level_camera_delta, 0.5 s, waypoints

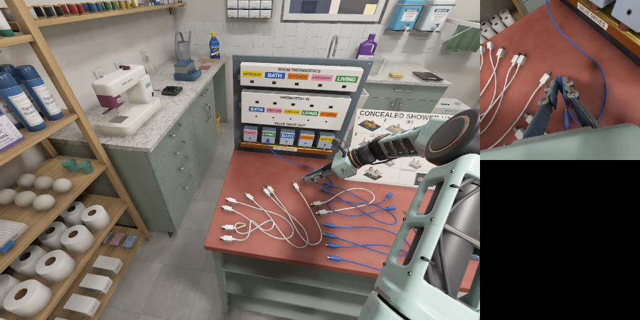R 291 589 593, -56 77 31, 49 1 87, 13. Base. Camera 637, 0 64 77, 100 0 0

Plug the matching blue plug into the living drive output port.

R491407537484556506494 B500500500
